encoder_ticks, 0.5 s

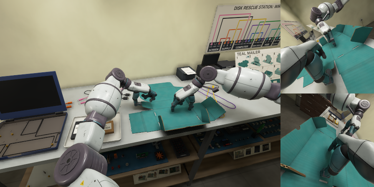R joints 116 36 -78 87 104 -64 -39, 803 -35 22, 1 1 -100, 11 99 1, 58, tips 21 3 153, 20 108 154, 8 54 91. L joints 108 35 -59 63 115 -80 -68, 883 162 43, 0 -25 -97, 1 97 -25, 31, tips 24 -21 135, 25 -90 135, 8 -54 93. Torso joints 285. Base. Camera 249 325 586, 80 -16 -58, -21 -98 -2
3364,2459,1155,3033,3228,1317,1605,58,21,3,153,20,108,154,8,54,91,3273,2445,1371,2764,3354,1136,1273,31,24,-21,135,25,-90,135,8,-54,93,285,0,0,2048

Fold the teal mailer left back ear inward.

3364,2448,1124,3019,3216,1319,1605,56,21,6,154,21,111,155,9,54,91,3295,2395,1365,2776,3351,1164,1328,21,24,-32,131,25,-91,136,8,-54,93,284,0,0,2047
